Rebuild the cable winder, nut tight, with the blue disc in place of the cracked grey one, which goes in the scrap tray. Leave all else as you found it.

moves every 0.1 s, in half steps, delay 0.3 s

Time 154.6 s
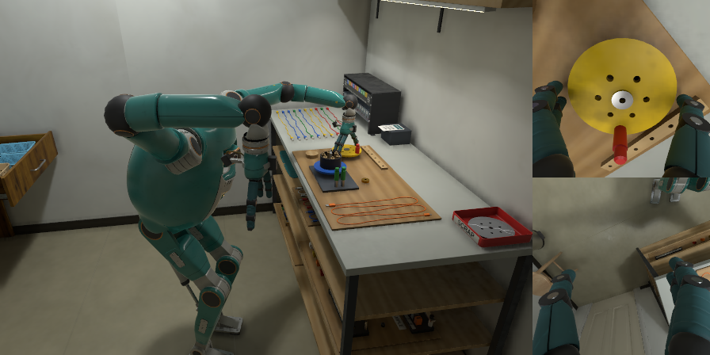C526 R493622455499600500521500598126t500425646i512574647m488574647e420568469 L593688693500600500570500571126t500586639i512416640m488415640e520617702

Lt500487506i500512506m500512506
Lt500487505i500512505m500512505
Lt500498501i500499500m500499500
Lt500497502i500502501m500502501
Lt500489504i500508503m500508503
Lt500483506i500514505m500514505
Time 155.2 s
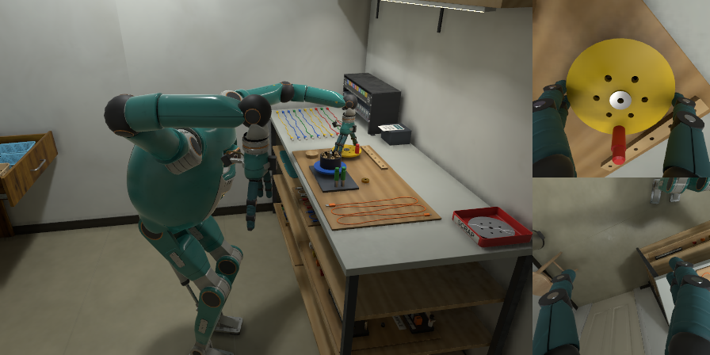C526 R493622455499600500521500598126t500425646i512574647m488574647e420568469 L593688693500600500570500571126t500577643i512423644m488423644e520617702

Lt500484505
L500494500t500482506i500515505m500515505
L500484500i500514505m500514505
L500460500
L500430500
L496410496
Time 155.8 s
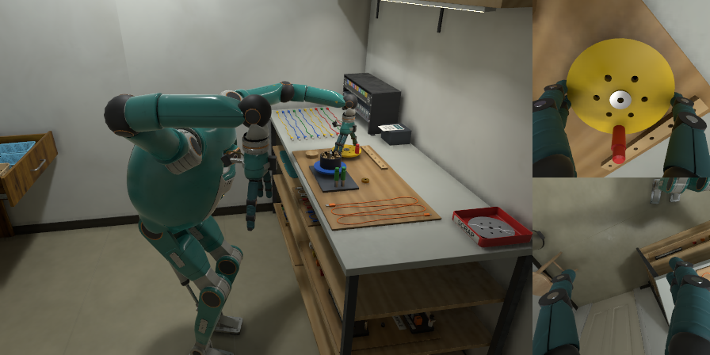C526 R493622455499600500521500598126t500425646i512574647m488574647e420568469 L593688693500600500570500571126t500576644i512424645m488424645e520617703

L492404488
L486410472500502500500
L477424453499504501500
L467444433499506501500
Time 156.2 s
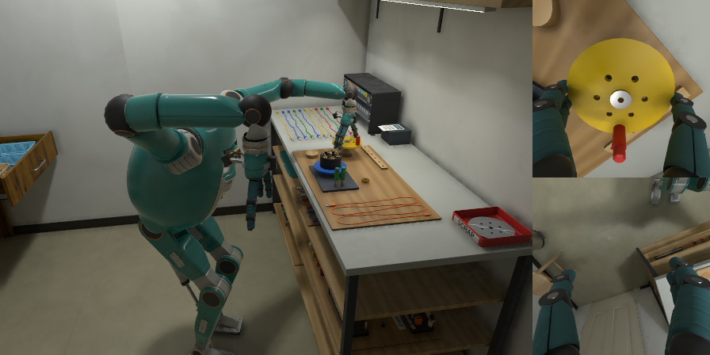C526 R493622455499600500521500598126t500425646i512574647m488574647e420568469 L593675693500600500570500571126t500577644i512424645m488424645e519612703

L459466421500508500500
Re499500501 L457486415500508500500e491484505
L457496415499508501500
L456498414499508501500
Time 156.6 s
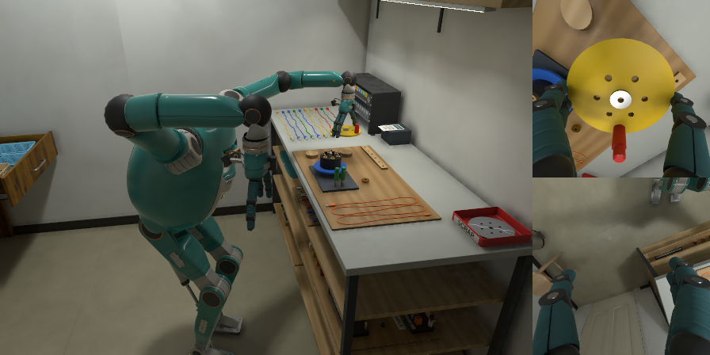C526 R493622455499600500521500598126t500425646i512574647m488574647e420568469 L588658683500600500572500570126t500577644i512424645m488424645e516605705

L457498412499508501500
L456500411499508501500
L454500412500508500500
L459504421500508500500
